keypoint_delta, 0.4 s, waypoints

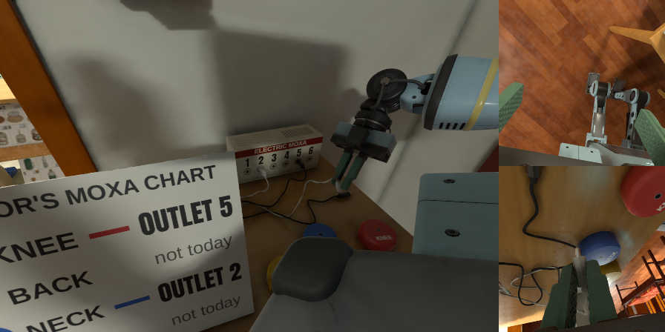R 197 299 356, -42 79 -46, 65 -9 -76, 12. L -362 34 -190, 0 100 0, 58 0 81, 110. Base. Head -54 36. Camera 1188, 0 58 81, 100 0 0

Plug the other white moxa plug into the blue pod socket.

R513545492467423439456428460 L500500500 B500500500
